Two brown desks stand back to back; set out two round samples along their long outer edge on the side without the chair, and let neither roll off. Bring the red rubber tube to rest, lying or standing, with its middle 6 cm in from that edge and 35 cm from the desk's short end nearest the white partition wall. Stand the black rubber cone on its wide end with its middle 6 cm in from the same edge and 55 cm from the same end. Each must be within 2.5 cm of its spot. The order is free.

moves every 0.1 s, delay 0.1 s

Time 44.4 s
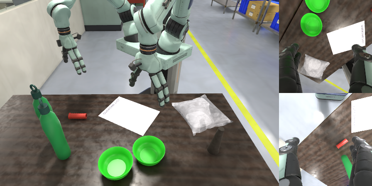C537 R405617472500600500570500429152t500408677i515590678m485590678e431514550 L507609396500600500429500571152t500592677i515409678m485409678e551503464

hold
R501503495500503500500t500504500i500497500m500497500
R503509486499507500500t500507500i500493500m500493500
R505516476498511500500t500510500i500490500m500490500
R507520468497514501500t500510500i500490500m500490500
R509522464496516501500t500509499i500490499m500490499
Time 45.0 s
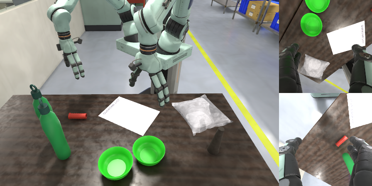C537 R407623463500600498559499419137t500419677i515579679m485579679e433520542 L507609396500600500429500571152t500592677i515409678m485409678e551503464

R510523462496517501500t500507499i500490499m500490499
R508524462496518500500t500506500i500490500m500490500
R508525463496518500500t500506500i500490500m500490500
R508527464496518501500t500507500i500489500m500489500
R507530466496518501500t500508500i500489500m500489500
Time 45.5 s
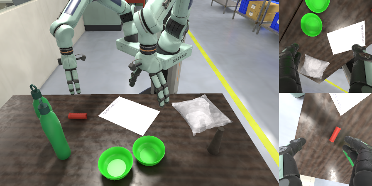C537 R412636442497600493529494405110t500431677i515563678m485563678e438537527 L507609396500600500429500571152t500592677i515409678m485409678e551503464

R506533470496517501500t500508500i500489500m500489500
R504535475496516501500t500508500i500489500m500489500
R502532482496514501500t500508500i500489500m500489500
R500527489496511501500t500509500i500489500m500489500
R499517495497507500500t500509500i500495500m500495500
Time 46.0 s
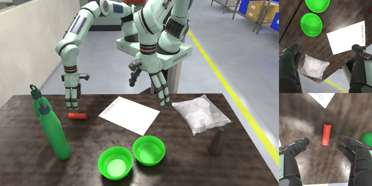C537 R413653431493599489502489401080t500443677i515546678m485546678e443554518 L507609396500600500429500571152t500592677i515409678m485409678e551503464

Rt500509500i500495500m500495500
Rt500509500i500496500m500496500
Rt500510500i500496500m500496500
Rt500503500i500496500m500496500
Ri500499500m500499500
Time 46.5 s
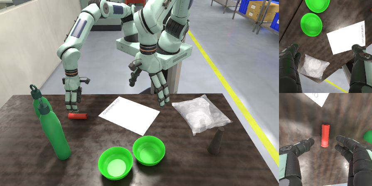C537 R413655430493599488500488401061t500456677i515540678m485540678e442554518 L507609396500600500429500571152t500592677i515409678m485409678e551503464

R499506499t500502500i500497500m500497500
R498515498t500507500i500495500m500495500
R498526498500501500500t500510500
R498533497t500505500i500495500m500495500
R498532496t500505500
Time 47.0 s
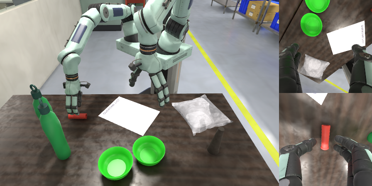C537 R412665429493599488499488401049t500464677i515535678m485535678e442563516 L507609396500600500429500571152t500592677i515409678m485409678e551503464

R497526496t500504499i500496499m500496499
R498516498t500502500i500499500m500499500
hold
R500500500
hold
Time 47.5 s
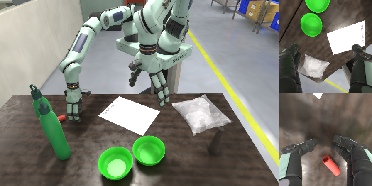C537 R412672428493599488499488401044t500466677i515532678m485533678e442570515 L507609396500600500429500571152t500592677i515409678m485409678e551503464

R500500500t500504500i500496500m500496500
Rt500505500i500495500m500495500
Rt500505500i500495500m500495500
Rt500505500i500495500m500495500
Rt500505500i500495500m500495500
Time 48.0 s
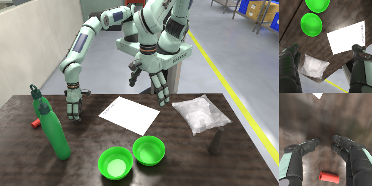C537 R412672428493599488499488401032t500472677i515527678m485527678e442570515 L507609396500600500429500571152t500592677i515409678m485409678e551503464

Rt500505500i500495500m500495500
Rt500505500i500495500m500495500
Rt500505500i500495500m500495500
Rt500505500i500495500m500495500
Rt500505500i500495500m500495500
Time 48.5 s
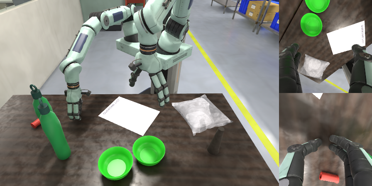C537 R412672428493599488499488401017t500480677i515519678m485519678e442570515 L507609396500600500429500571152t500592677i515409678m485409678e551503464

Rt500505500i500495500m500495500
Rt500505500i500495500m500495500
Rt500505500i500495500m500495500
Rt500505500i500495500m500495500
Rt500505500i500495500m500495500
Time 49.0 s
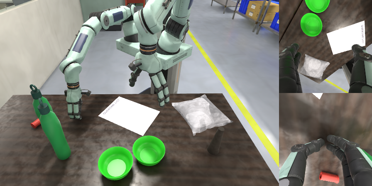C537 R412672428493599488499488401002t500488677i515512678m485512678e442570515 L507609396500600500429500571152t500592677i515409678m485409678e551503464

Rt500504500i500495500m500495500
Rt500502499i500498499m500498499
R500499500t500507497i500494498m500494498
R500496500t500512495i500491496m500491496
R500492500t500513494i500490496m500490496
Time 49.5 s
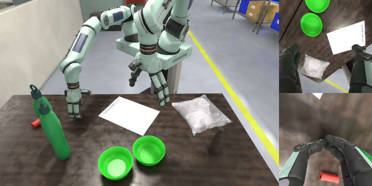C537 R412672428493599488499488401000t500494675i515506677m485506677e442569515 L507609396500600500429500571152t500592677i515409678m485409678e551503464

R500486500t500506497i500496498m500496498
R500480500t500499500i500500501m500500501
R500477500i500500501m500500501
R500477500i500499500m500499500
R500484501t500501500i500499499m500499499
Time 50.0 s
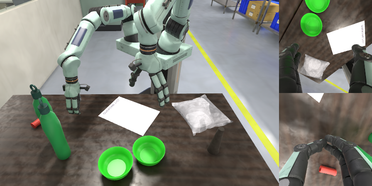C537 R412662428493599487499487401000t500493675i515506678m485506678e442562516 L507609396500600500429500571152t500592677i515409678m485409678e551503464

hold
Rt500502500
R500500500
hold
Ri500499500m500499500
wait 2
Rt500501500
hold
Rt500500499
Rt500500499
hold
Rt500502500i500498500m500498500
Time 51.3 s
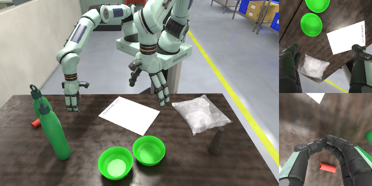C537 R412660428493599488499488401000t500492676i515506678m485506678e442561516 L507609396500600500429500571152t500592677i515409678m485409678e551503464

Ri500498499m500498499
Rt500501500
Ri500499500m500499500
hold
hold
Rt500500499
Rt500499500
Rt500501500
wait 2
Rt500501500
Rt500500499i500500499m500500499
Rt500500499
hold
Rt500502499i500498499m500498499
R498500500500500501500i500498500m500498500
R491499501499495503500t500494501i500507501m500507501
R483499502497489505500t500484501i500522501m500522501
R478499502495485507500t500471501i500528500m500528500
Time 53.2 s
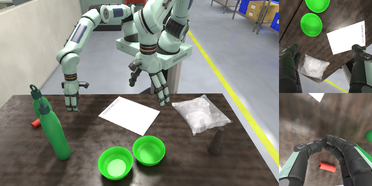C537 R409660428491599486504487401000t500489676i515509678m485509678e441559518 L507609396500600500429500571152t500592677i515409678m485409678e551503464

R476500502495484508500t500477500i500520500m500520500
R476499502495485508500t500482500i500516500m500516500
R476499503495485507500i500509500m500509500
R475499503495484507500
R476499503495484508500
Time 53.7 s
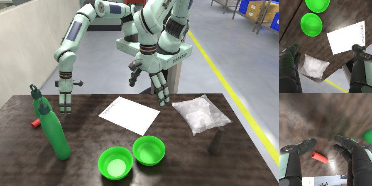C537 R396660429483595474535481408056t500460677i515538678m485538678e433553523 L507609396500600500429500571152t500592677i515409678m485409678e551503464

R476499503495485508500
R476499503495485508500
R475500503495485507500
R475500502495484507500
R475499502495484508500
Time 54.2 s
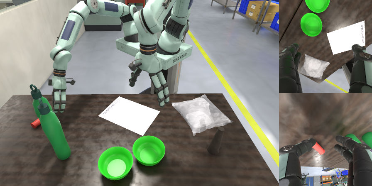C537 R383659430480589460562480424058t500459677i515539678m485539678e423551530 L507609396500600500429500571152t500592677i515409678m485409678e551503464

R475499503495485508500
R476500503495485507500
R476500502495485507500
R476500502495485507500
R480500502496487506500
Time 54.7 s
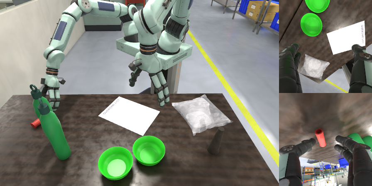C537 R370659431481583447584486447058t500459677i515539678m485539678e409556540 L507609396500600500429500571152t500592677i515409678m485409678e551503464

R487500502498493503500
R496500501499498501500
hold
hold
R498507495t500502500i500498500m500498500
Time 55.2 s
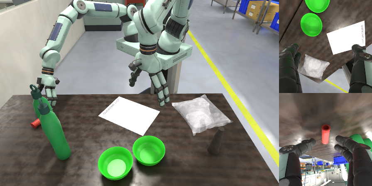C537 R365659432482580443589488455058t500459677i515539678m485539678e406558543 L507609396500600500429500571152t500592677i515409678m485409678e551503464

R496516488t500505500i500495500m500495500
R495524483t500505500i500495500m500495500
R494527481t500506500i500495500m500495500
R496524483t500503499i500498499m500498499
R497518487t500508498i500494499m500494499
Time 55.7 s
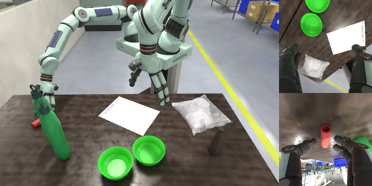C537 R363669425483581444589488455046t500465677i515534678m485534678e408577536 L507609396500600500429500571152t500592677i515409678m485409678e551503464

R498509492t500502500i500499500m500499500
Rt500504500i500497500m500497500
Rt500497501i500501501m500501501
Rt500501500i500499500m500499500
R500500500500501500500t500504500i500496500m500496500
